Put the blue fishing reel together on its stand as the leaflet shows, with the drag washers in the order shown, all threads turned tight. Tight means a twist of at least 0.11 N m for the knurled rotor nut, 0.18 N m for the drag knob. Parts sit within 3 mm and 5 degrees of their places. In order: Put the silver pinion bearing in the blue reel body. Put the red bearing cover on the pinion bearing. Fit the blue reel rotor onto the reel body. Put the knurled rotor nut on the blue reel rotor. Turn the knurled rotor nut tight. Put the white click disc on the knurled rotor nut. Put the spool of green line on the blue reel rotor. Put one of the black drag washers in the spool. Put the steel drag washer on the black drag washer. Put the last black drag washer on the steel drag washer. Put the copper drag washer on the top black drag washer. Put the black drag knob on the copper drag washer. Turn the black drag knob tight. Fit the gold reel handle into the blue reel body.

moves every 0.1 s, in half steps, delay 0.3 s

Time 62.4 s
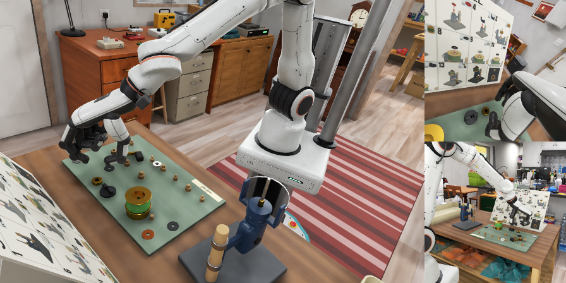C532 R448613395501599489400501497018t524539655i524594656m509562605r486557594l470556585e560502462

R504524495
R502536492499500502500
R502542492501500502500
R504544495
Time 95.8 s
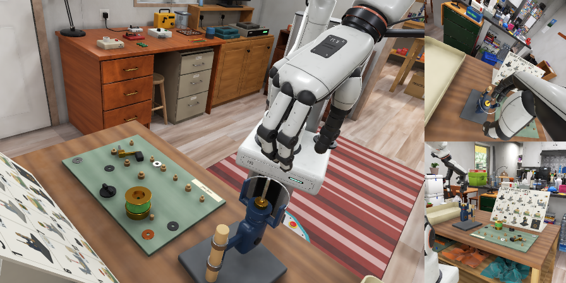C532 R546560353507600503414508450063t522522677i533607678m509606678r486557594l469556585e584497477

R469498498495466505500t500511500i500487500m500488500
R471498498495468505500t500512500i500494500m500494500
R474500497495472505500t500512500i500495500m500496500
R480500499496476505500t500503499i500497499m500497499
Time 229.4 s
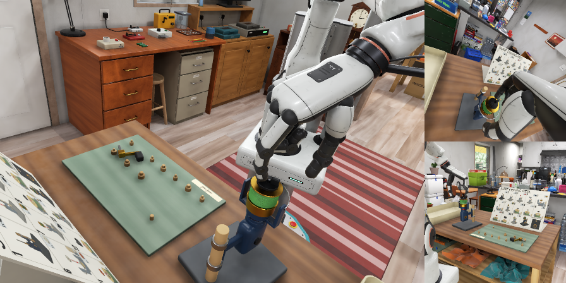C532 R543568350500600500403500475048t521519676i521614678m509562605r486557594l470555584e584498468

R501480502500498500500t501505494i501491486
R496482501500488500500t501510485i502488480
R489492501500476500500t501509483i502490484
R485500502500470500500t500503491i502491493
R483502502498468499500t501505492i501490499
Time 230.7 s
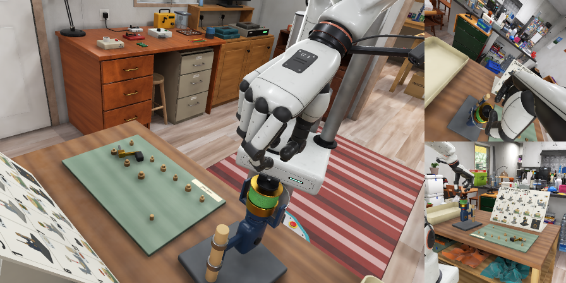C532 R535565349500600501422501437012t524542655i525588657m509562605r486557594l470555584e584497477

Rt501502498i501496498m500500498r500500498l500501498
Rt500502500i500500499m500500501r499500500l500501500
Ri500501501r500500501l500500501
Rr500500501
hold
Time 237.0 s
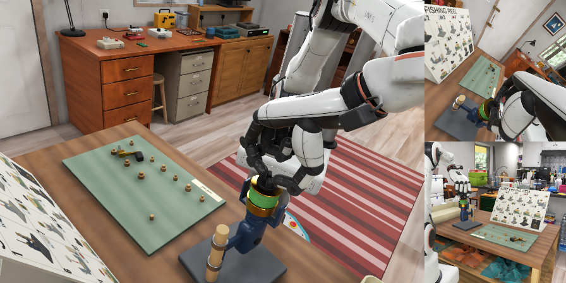C532 R536574349501600500434500575004t524549654i525585656m509563593r486559583l469558575e578510432

R504486501i499505500m500499508r499499503l501497504
R504476501m500500507r500500503l501498504
R503470503r500500503
R503470503m500500503r500500503l501500503
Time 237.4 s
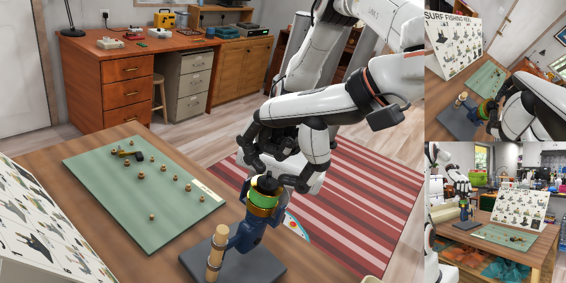C532 R537573350500600500424500565013t524542654i525591656m509562599r486558586l470555578e580507437

R501482502r500500503
R502496501r500500503l500501502
R504502501r500500503l500501502
hold
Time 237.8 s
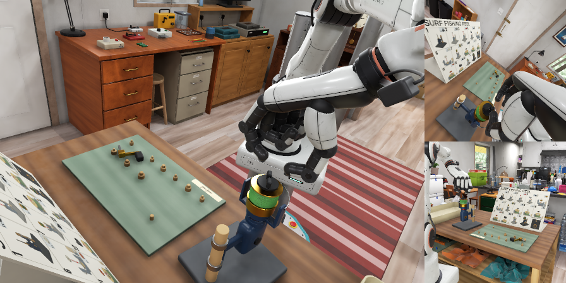C532 R537566350500600500425500566016t524540654i524593656m509562605r486558590l470554582e580507437

Rt500503500i500497500r500499502
R502496501500494500500t500502500i500498500r500499501
R500490500500488500500t501507498i501494497m500500497r500500498l500501498
R502492501500478500500t500503500i500497500m499500500r499500500l500500501
R504498501500468500500t501503499i501496499m499500499r500500499l500500499
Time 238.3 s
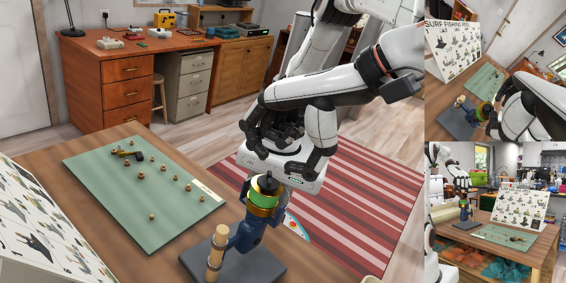C532 R537566350500600500425500566015t524541654i524592656m509562605r486558593l470555584e580507436

R504500501498462499500t500498501i500500501m500500502r500500501l500500501
R504500501498462501500t501500500i500498500
R504500501498462501500t501505498i501493498m500501497r500501497l501501498
R506500502498462501500t500500501i500500501m500501501r500500501l501500501
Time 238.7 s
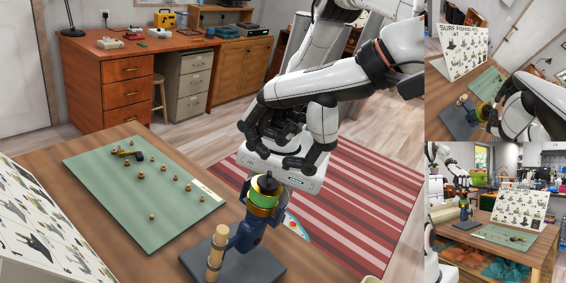C532 R536565349500600501415500553007t524546654i525588656m509561604r486557593l469555584e581505440

R506500502498462501500
R504500501498462501500
R504498501498462499500
R504498501498462499500
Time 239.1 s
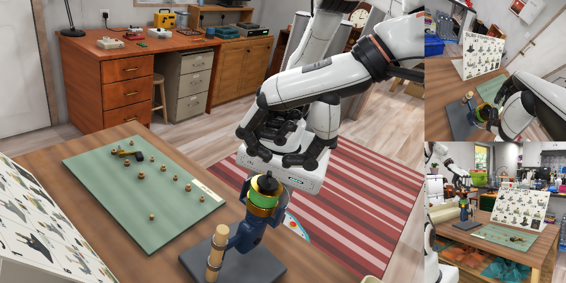C532 R536565349500600501404500526003t525548653i526584655m509562603r486558592l470556583e582501450

R504500501498462501500
R503500503498462501500
R503498503498462501500
R502498501498462501500
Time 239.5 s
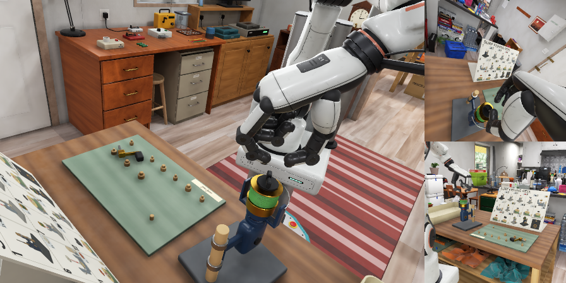C532 R536565349501600501400501498008t525545655i525588657m509562605r486557594l470556585e582499459

R502500501498462501500
R504500501498464499500
R503500503498462499500
R502500501498462501500
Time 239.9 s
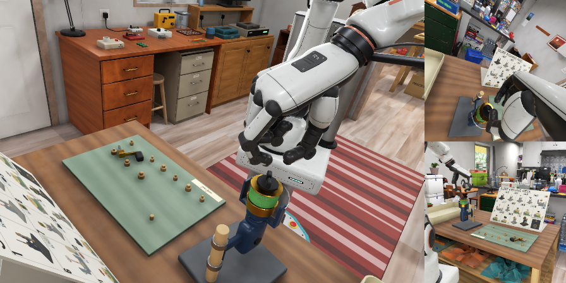C532 R536565349500600501405500469008t525545655i525588657m509562606r486557594l470556585e583498468

R502500501498464501500
R504500501498464499500
R503500503498462499500
R501500502498462499500
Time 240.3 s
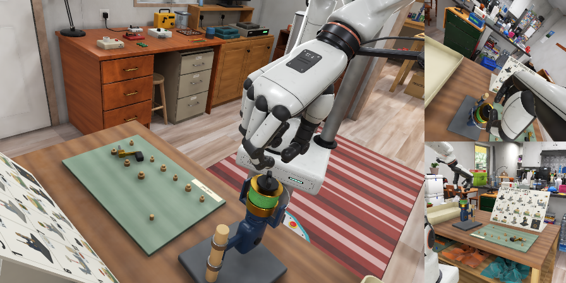C532 R536565349500600501418500443008t525545655i525588657m509562606r486557594l470556585e584497475

R502500501498462499500
R502500501498462499500
R504500501496464499500
R504500501496464499500
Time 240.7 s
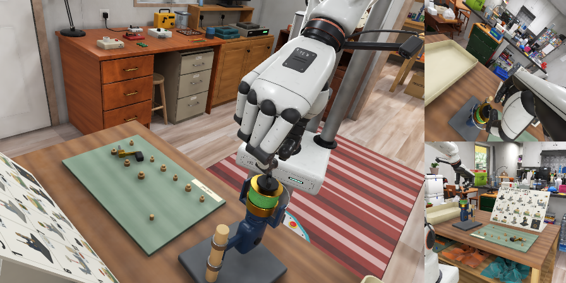C532 R536565349500600501437501423008t525545655i525588657m509562606r486557594l470556585e584497479

R502500501498462499500
R502500501500462500500
R502500501498462499500
R504502501498462499500
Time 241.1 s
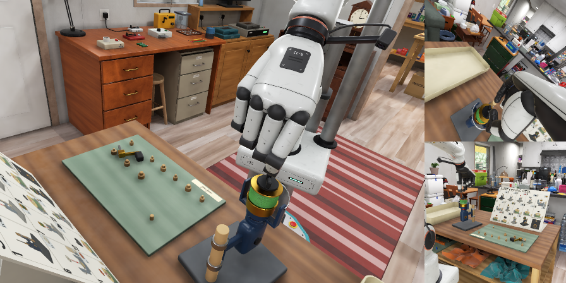C532 R536565349500600500461500408008t525545655i525588657m509562606r486557594l470556585e585497480

R504502501501464498500
R504502501501464498500
R502502501498462499500
R502502501498462499500
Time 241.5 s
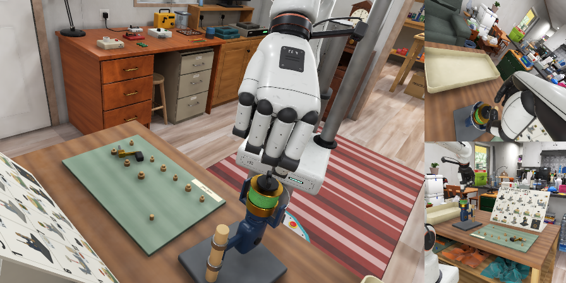C532 R536565349499600500490500401008t525545655i525588657m509562606r486557594l470556585e584497477

R502502501501464498500
R504504501502464499500
R502504501501462498500
R502502501501462498500
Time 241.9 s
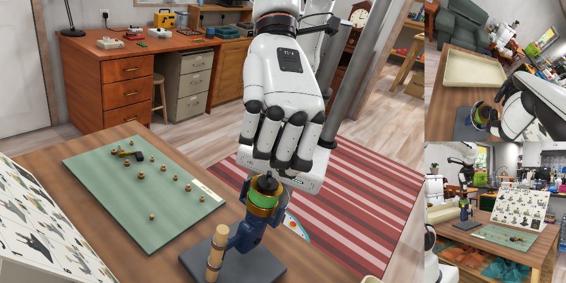C532 R535565348499600499518500402008t525545655i525588657m509562606r486557594l470556585e581497472

R504502501500468500500
R504502501502476501500
R504502501502486499500
hold
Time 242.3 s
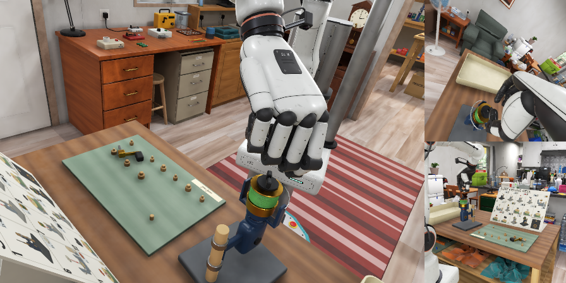C532 R535565348500600499545500411008t525545655i525588657m509562606r486557594l470556585e576498465

hold
hold
hold
R505510504500488500500
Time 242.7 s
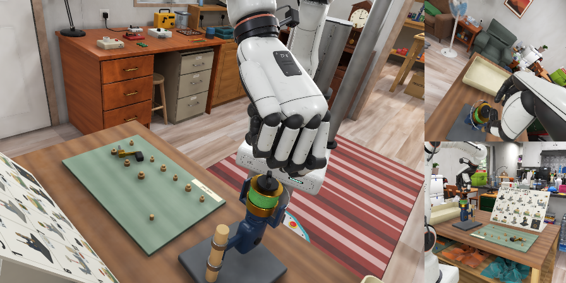C532 R535565348500600500555500417008t525545655i525588657m509562606r486557594l470556585e573499461

R505518504499476502500
R503524503499474502500
R505524504500480500500
R506526502
R504526501500496500500
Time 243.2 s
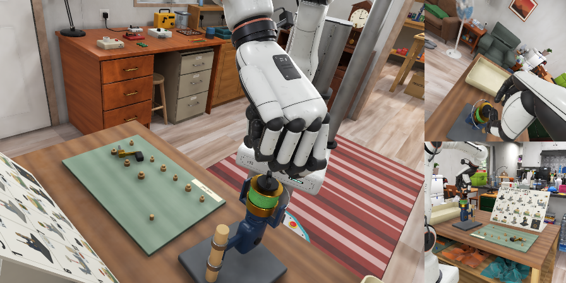C532 R535567348500600500562500422008t525545655i525588657m509562606r486557594l470556585e572500459

R504522501
R504516501
hold
hold
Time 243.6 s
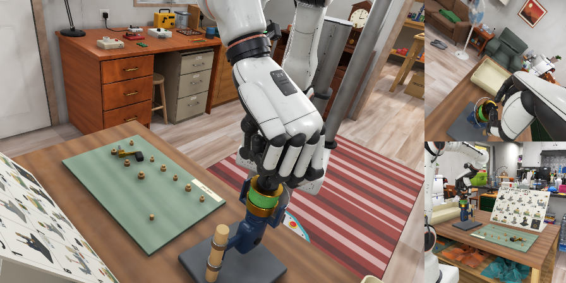C532 R536572348499600500570500428008t525545655i525588657m509562606r486557594l470556585e570501457

R503500503
hold
R504502501500504500500t500503500i500497500
R504502501500516500500t500502499i500498499r500500499l500500499
R503500503500530500500t500506497i501494497m500500497r500500497l500500497
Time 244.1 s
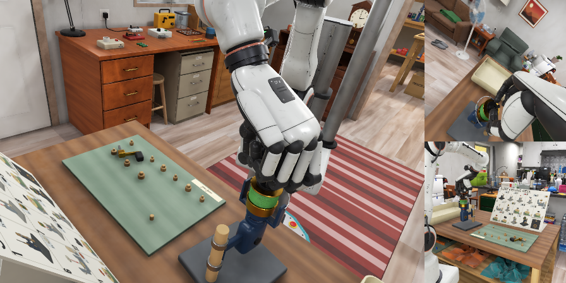C532 R536574349500600500570500429008t525545655i525588657m509562606r486557594l470556585e570501456

R503498503500536500500t500499500i500499500m499500500r500499500l500499500
R504500501500536500500t500503499i500496499m500500499r500500499l500500499
R504500501499536502500t502507497i501492497m500500495r500500496l501501497
R503500503498538501500t503510496i502491496m500500495l501501496
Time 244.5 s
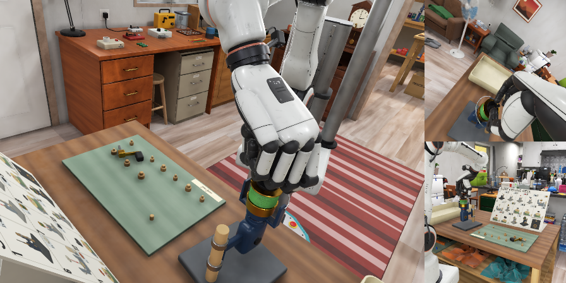C532 R535575349500600500561500421004t525548654i526585656m509562605r486557593l470556584e572500459

R501500502498538501500i501492496m500500495r500500496l501501496
R503500503500536500500t504509497m500500496r500500496l501501497
R503500503499538502500t503508497i500493497m500500496r500501496l501501497
R503500503499538502500t503507497i501494497m500500496r500501496l500501497
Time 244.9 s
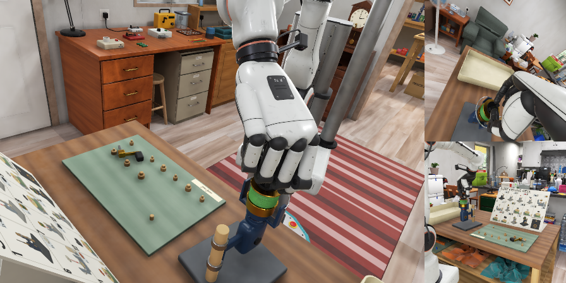C532 R535574349500600500537500407005t522547654i526585656m509562600r486557589l470556581e577498466

R503502503499538502500m500500496r499501496l500501497
R501502502499538502500t504506497i501495497m500500496r499501496l500501497
R503502503500538500500t504506498m500501496l500501497
R503502503500538500500r500502498l500501498
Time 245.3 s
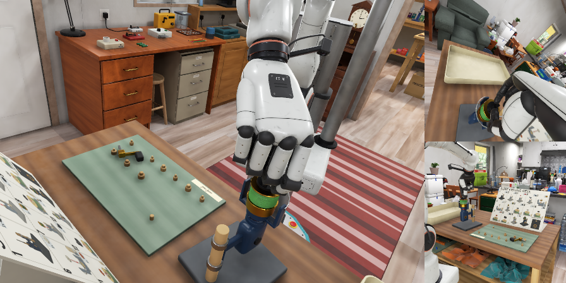C532 R535574349500600500510500401005t522547654i525585656m509562595r486558585l470557576e581497472

R503502503499538502500m500502498r500502498
R503502503499536502500t505507497i500494497m500501499
R503502503500528500500r499502499
R501502502500518500500i501493497
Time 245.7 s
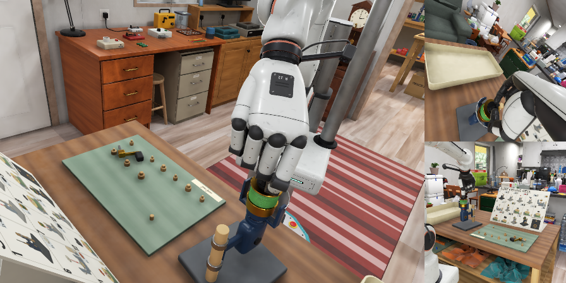C532 R535574349501600500482501402006t522547654i526585656m509563590r486559581l469559573e584497477

R501502502499514502500t506508497
R503502505501514502500
R504502501500500500500
hold
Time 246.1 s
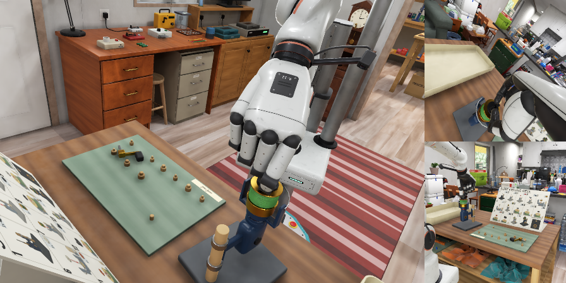C532 R535574349501600500463500407006t521547654i525585656m509564589r485561580l469559572e585497479

hold
hold
hold
R504502501500486500500
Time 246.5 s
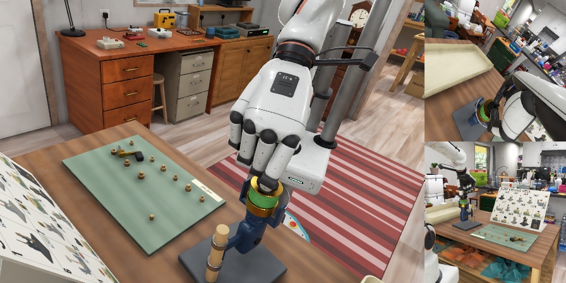C532 R535574349500600500462500408006t522547654i526585656m509564589r485561580l469559572e585497479

R504502501500470500500t502503499i500497499
R504502501500464500500t499499500i500501500
R504500499498468499500t498498500
R504496499498480499500t499496500i500504500m500500501r500500501l500500501
R504490501t501494500i499507500m500499507r500500504l500500504
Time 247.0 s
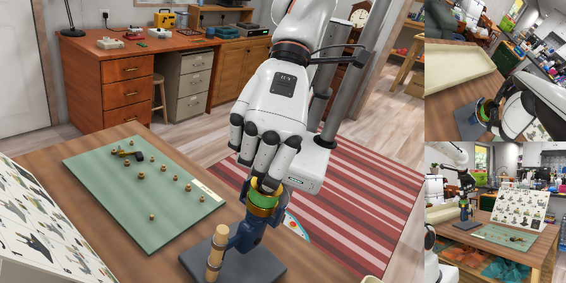C532 R535574349500600500473500404005t524548654i526584656m509564589r485561580l469559572e584497478

R504482501m500497511r500499506l500499505
R503476503i499504501m500498511r501495507l501498505
R503470503t501499501m500500508r500497508l502496506
R506466502m500500505r500499506l502497505
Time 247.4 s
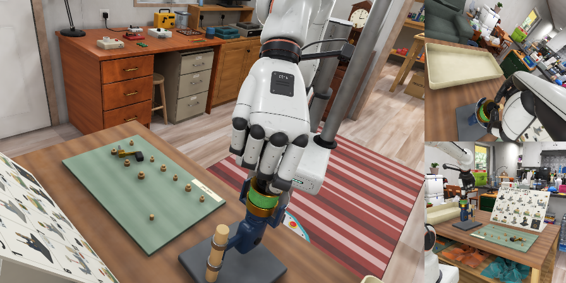C532 R535574349500600500489500401011t523544654i526588656m509564591r485561581l468559574e583497476

R504462499m500500503r500501504l501498504
R504464501r500500503l500500502
R504476501l500500502
hold
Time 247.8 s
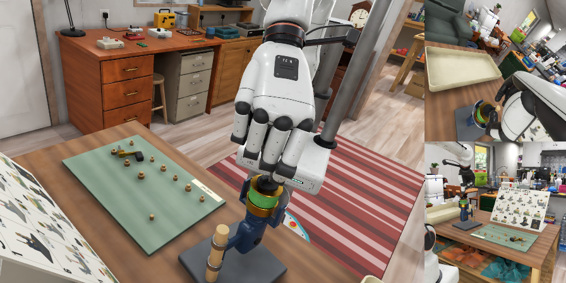C532 R535567349500600499488499401015t524541655i525592657m509562604r486557591l470555582e584497477

hold
hold
hold
Rt500496505i498506507
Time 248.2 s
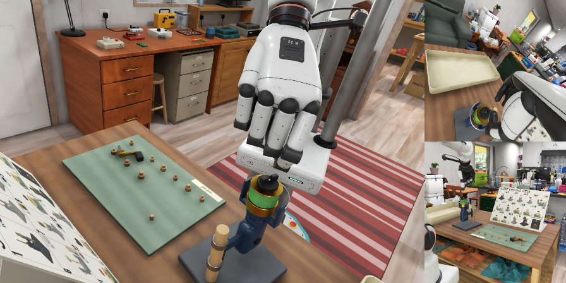C532 R535562349500600500488500401015t524541655i525592657m509561605r486557594l470555584e584497477

Rt500481517i496523519
Rt501466522i496543520
Rt500458515i499541510
Rt498464503i501529499
Rt497480498
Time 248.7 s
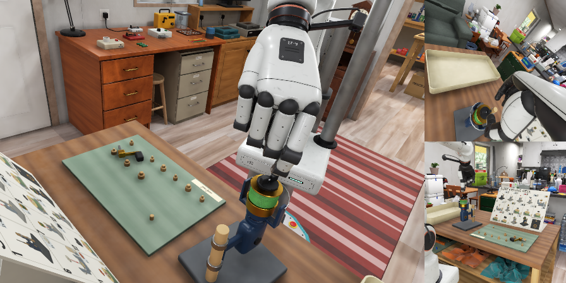C532 R535562349500600500488500401036t524529668i521610673m509562605r486557594l470555585e584497477

Rt498490498
hold
hold
hold
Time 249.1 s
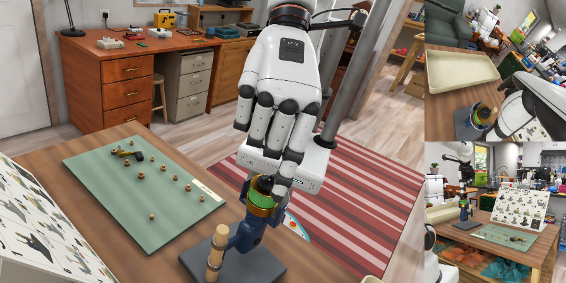C532 R535562349500600500488500401097t522487676i521648676m509562605r486557594l470555585e584497477

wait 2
R500502506500508500500t499505502i500495502
R495502511500516500500t499510502i500487502
R491502516500524500500t499514501i500483501
R488504520500530500500t500511500i500488500
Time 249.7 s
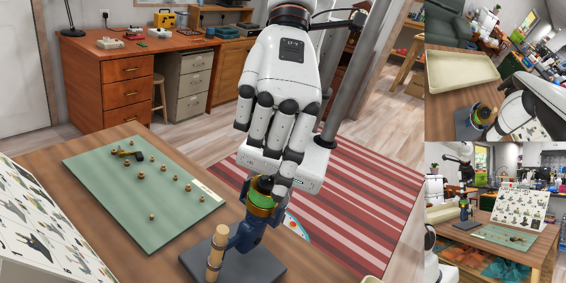C532 R535562349500600500488500401099t522484675i521648676m509562605r486557594l470555585e584497477

R485504523501536502500i500490500
R483504524501538502500i500488500
R483502524501538502500t500502498i500488500
R483504524502538501500t500508500i500489500
